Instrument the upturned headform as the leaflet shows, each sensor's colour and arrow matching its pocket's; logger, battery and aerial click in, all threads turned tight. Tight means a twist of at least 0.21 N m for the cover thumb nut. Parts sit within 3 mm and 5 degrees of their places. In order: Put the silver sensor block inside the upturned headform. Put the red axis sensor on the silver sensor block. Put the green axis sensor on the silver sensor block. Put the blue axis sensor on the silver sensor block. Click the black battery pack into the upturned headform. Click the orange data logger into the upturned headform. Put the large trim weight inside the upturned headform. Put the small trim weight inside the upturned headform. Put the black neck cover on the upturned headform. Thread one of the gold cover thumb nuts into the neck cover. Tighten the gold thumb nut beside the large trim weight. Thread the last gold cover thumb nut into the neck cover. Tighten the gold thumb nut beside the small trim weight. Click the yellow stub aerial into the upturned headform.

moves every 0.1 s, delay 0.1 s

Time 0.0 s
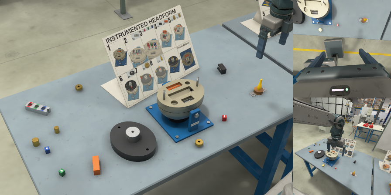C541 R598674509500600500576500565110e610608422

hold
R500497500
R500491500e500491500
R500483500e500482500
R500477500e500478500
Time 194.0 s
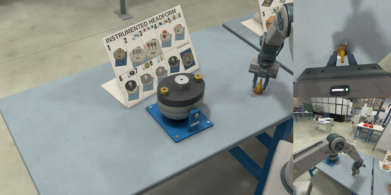C541 R618762566500600500592500461017e610642503

hold
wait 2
R500496500
R499492499
R496484498
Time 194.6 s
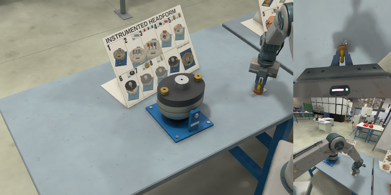C541 R618760566500600501592501461014e610640502

R491477496
R479470490499499500500
R466468484
R456467480500498499500
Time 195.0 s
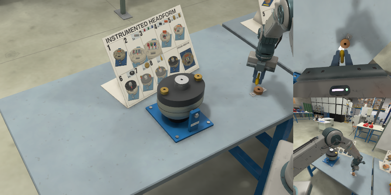C541 R612750563500600500592500461014e607634499

R452466478
R451466478500499500500
R451466478499499501500e481475474
R451467478499498500500e483477473
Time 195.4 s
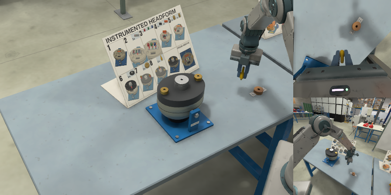C541 R591736553500600501593500463014e596621488

R451467477e482479473
R450467477500499500500e481481472
R450467478500499501500
R450470477499498500500
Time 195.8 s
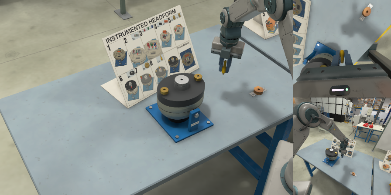C541 R570721544500600501594500465014e588611476

R449473477
R447481476500498500500
R447489476
R451495478
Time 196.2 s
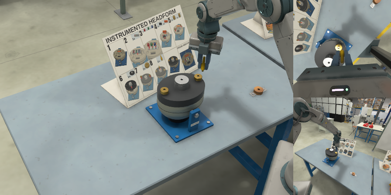C541 R547712533500600500595500468014e580607466

R458498482500499501500
R471500487
R483502492500499500500
R492502497
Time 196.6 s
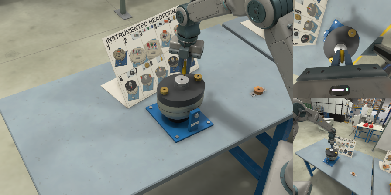C541 R532711526500600500595500469014e573608462

R497502499
hold
hold
hold
hold
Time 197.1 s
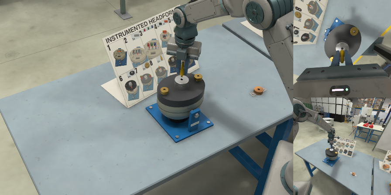C541 R530711526500600500595500469014e572609462

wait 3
R500502500
R501505500
R501508500
R501510500
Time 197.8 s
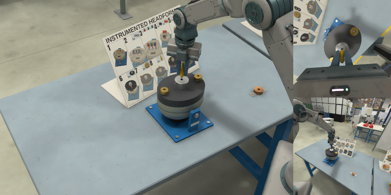C541 R531713526500600500595500469014e572609462

R500510500
R500509500
R500507500
R500504500
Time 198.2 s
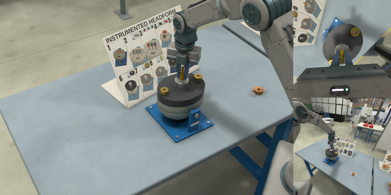C541 R531717526500600500595500469014e571611463

R500502500
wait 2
R500503500
R500504500
R500506500
R500509500
R500510500
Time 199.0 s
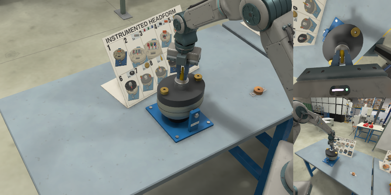C541 R531717526500600501595500469014e571611463

R500510500
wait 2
R500509500
R500507499
R500504499
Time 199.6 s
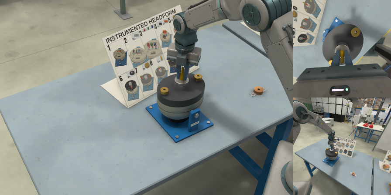C541 R531717526500600500595500469014e571611464

R500501499
R500500500
R500498500
hold
hold
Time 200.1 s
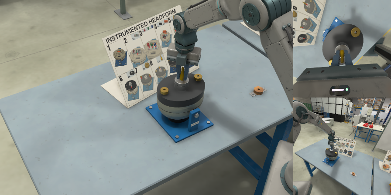C541 R531717526500600500595500469014e571611463

R500498500500500500516
hold
hold
hold
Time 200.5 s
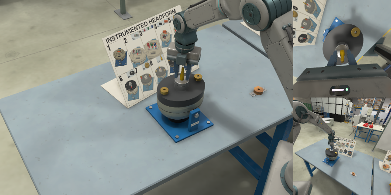C541 R531717526500600500595500469030e571610463

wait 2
R500497499
R500492499
R501481500
R501470499
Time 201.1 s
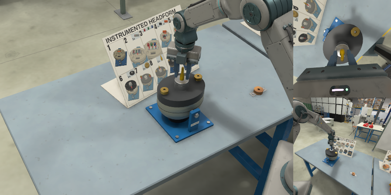C541 R531715526500600500595500469030e571610463

R504459494
R510454487500500500529
R518458477
R524467470
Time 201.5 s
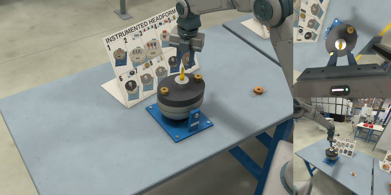C541 R533699523500600500595500469042e577603456

R522477471
R517485477
R510492486
R506495493
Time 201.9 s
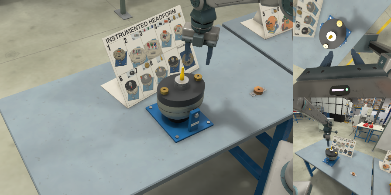C541 R542688511500600501595501469059e587594444

R502498497
hold
hold
hold
